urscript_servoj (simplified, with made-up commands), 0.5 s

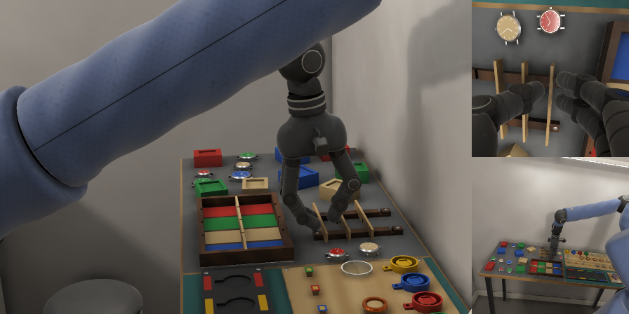R joints 128 37 -120 119 -73 16 21, 689 -211 45, 10 -6 -99, -82 57 -12, 12, tips 0 -19 176, 15 16 178, -15 17 178. Torso joints 415. Base. Camera -157 -1076 550, 58 75 -32, 78 -62 -5
servoj([2.2327, 0.6544, -2.1021, 2.0763, -1.2795, 0.2827, 0.3716])
rq_move(234)
set_thumb([0.000, -0.019, 0.176])
set_index([0.015, 0.016, 0.178])
set_middle([-0.015, 0.017, 0.178])
set_torso([0.415])
set_base([0.000, 0.000, 0.0000])

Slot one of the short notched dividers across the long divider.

servoj([2.2097, 0.6561, -2.1057, 2.0833, -1.2699, 0.2560, 0.3793])
set_middle([-0.015, 0.016, 0.178])
